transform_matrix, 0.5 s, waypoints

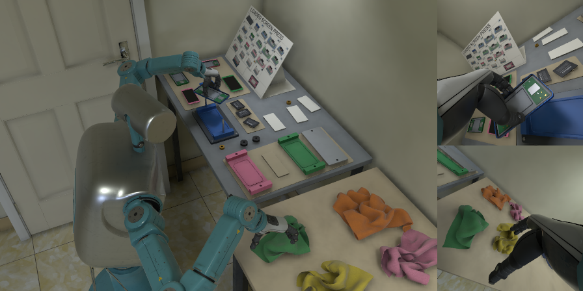R 474 -370 194, 0 0 -100, 100 0 0, 96, tips 15 -12 123, 21 106 124, 4 106 125. L 476 477 149, 0 1 -100, -78 -63 -1, 56, tips 15 -12 124, 21 -81 125, 5 -84 125. Base. Camera 163 -1114 1318, 15 72 -68, 97 -23 -2
right matrix: -0.001 1.000 0.000 0.474 1.000 0.001 0.000 -0.370 0.000 0.000 -1.000 0.194; gripper: 0.096; thumb: 0.015 -0.012 0.123; index: 0.021 0.106 0.124; middle: 0.004 0.106 0.125
left matrix: 0.625 -0.780 0.004 0.476 -0.780 -0.625 0.011 0.477 -0.006 -0.010 -1.000 0.149; gripper: 0.056; thumb: 0.015 -0.012 0.124; index: 0.021 -0.081 0.125; middle: 0.005 -0.084 0.125
base: 0.000 0.000 0.000

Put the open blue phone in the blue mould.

left matrix: 0.360 -0.933 0.001 0.475 -0.933 -0.360 0.007 0.427 -0.006 -0.004 -1.000 0.116; gripper: 0.041; thumb: 0.016 -0.022 0.123; index: 0.021 -0.075 0.124; middle: 0.004 -0.080 0.124
